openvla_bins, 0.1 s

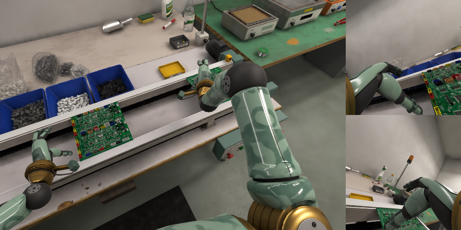R 91 -154 699, -16 -12 98, 27 -96 -8, 81, tips 13 -11 103, 18 89 104, 3 90 105. L -361 85 577, -2 -9 100, 65 75 8, 81, tips 13 10 103, 18 -89 104, 3 -89 105. Camera 1383, 0 -60 -80

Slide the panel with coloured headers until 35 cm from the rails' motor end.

139 122 116 128 131 131 255 128 128 128 128 128 128 128 128 128 134 127 131 128 129 130 255 128 128 128 128 128 128 128 128 128
